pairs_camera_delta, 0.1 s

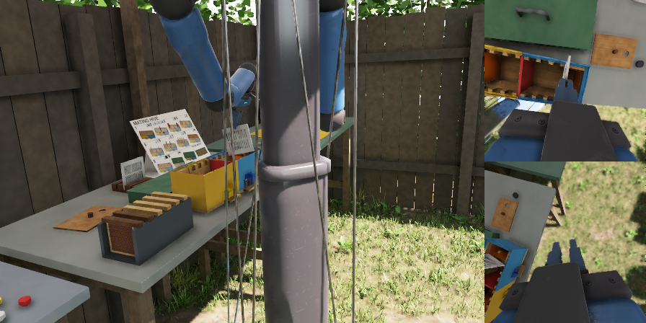R 342 -260 1576, 4 69 73, 100 -6 0, 19. L -33 -150 1611, -24 88 41, 51 -24 83, 3. Base. Camera 505, -6 -97 -25

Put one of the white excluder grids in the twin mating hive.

R: position x=+0 y=+0 z=+0 rotation rx=+0.1 ry=+0.0 rz=-0.1 | L: position x=+4 y=+5 z=+0 rotation rx=+1.3 ry=-0.5 rz=+1.5 grip=-2 | base forward=+0 left=+0 turn_left=+0.0
